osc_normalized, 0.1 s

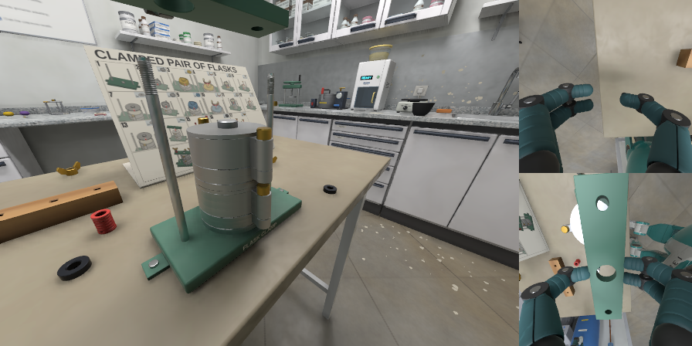R 353 -83 233, 1 1 -100, -99 -15 -1, 38, tips 0 -27 130, 12 28 130, -12 28 130. L 435 398 131, 0 0 -100, 14 -99 0, 34, tips 0 27 130, 12 -24 130, -12 -23 131. Base. Head -32 24. Camera 184 -49 175, 78 -48 -41, -52 -85 0

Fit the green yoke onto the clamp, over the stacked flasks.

[0.055, -0.073, -0.005, -0.003, 0.010, 0.033, 0.63, 0.000, 0.000, 0.000, 0.000, 0.000, 0.000, 0.000, 0.000, 0.000, 0.000, 0.000, 0.000, 0.000, 0.000, 0.000, 0.50, 0.000, 0.000, 0.000, 0.000, 0.000, 0.000, 0.000, 0.000, 0.000, 0.000, 0.000, 0.000, 0.000, 0.000]
